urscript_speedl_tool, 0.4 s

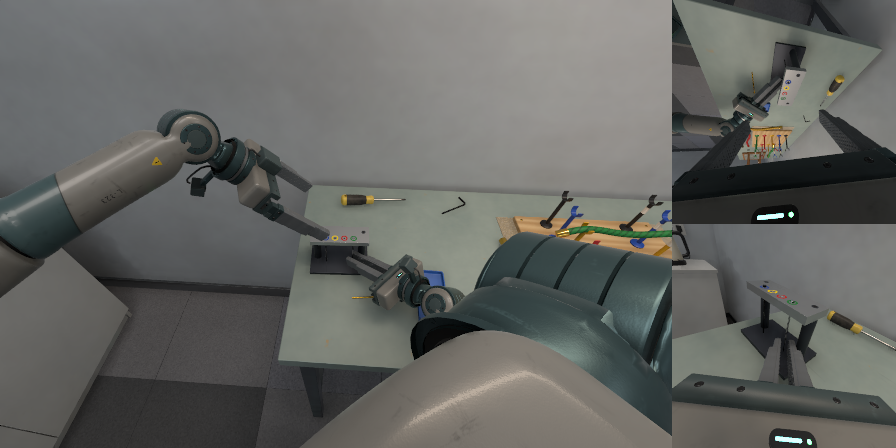R 47 654 453, -64 38 67, 73 0 69, 13. L -47 443 432, 63 76 19, -28 0 96, 128. Camera 1484, 0 75 66, 100 0 0

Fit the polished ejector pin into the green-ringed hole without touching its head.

speedl(in_tool([-0.009, -0.001, -0.087, 0.06, -0.02, -0.02]), a=5) # right
rq_move(230) # right
speedl(in_tool([0.000, 0.000, 0.000, 0.00, 0.00, 0.00]), a=5) # left
rq_move(0) # left
